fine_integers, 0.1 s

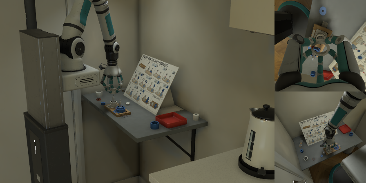R 381 149 122, 0 0 -100, 77 -63 0, 53, tips 0 -34 146, 33 -10 146, 21 28 147, -20 28 146, -32 -11 147. Base. Camera -678 -1673 792, 53 79 -31, 83 -56 -1
38124,14949,12216,-28366,-13458,0,5266,0,-3400,14595,3269,-1012,14618,2052,2759,14650,-2021,2810,14606,-3205,-1099,14655,0,0,0

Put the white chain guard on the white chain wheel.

38139,14946,10343,-28199,-13987,-53,3819,0,-2757,14367,2152,-570,14217,1255,1693,14171,-1295,1829,14182,-1910,-609,14192,-4,-24,0
